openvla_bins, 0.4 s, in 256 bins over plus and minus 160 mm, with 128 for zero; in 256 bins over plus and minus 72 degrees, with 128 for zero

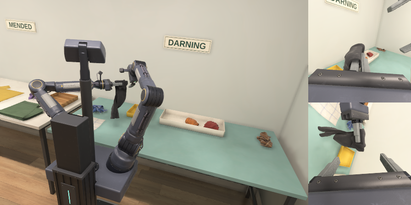R -174 -169 1352, -38 20 90, -16 -98 14, 110. L -251 -141 1453, 92 -9 39, 39 39 -83, 4. Base. Camera 861, 8 -92 -40

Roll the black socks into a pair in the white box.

128 128 128 128 128 128 254 128 128 128 128 128 128 9 128 128 128
